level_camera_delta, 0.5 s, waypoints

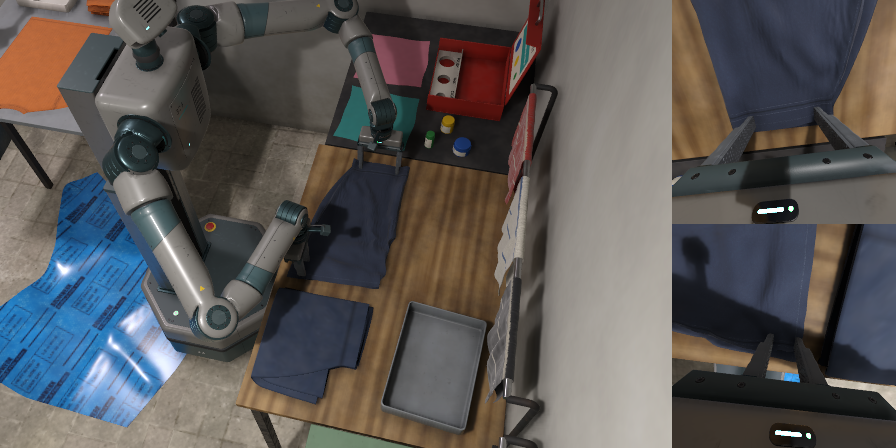R -133 1608 897, 5 100 -1, -22 0 -98, 39. L 106 1617 1270, 0 100 0, -98 0 22, 109. Base. Camera 2436, -2 84 54, 100 2 0

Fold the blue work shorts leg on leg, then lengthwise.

R501510500 L500502500500500500499 B500500500
